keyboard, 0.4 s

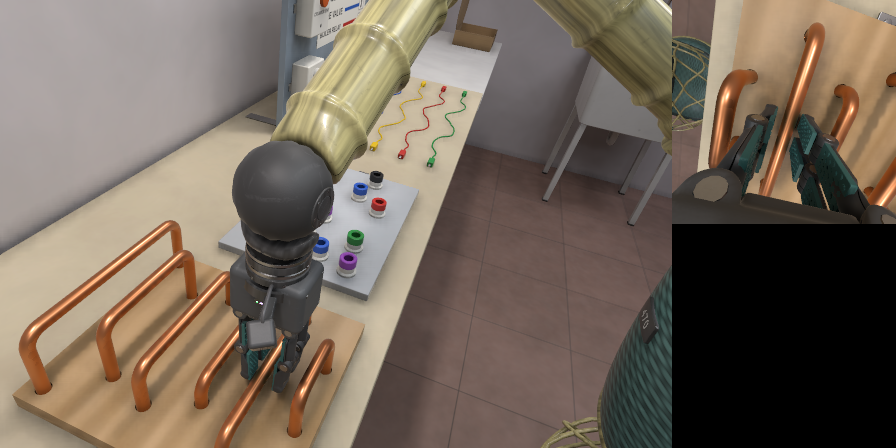R -22 439 335, -1 100 0, -93 -1 37, 27. Camera 479, 7 58 81, 99 -12 0

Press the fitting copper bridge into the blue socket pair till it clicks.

> x27
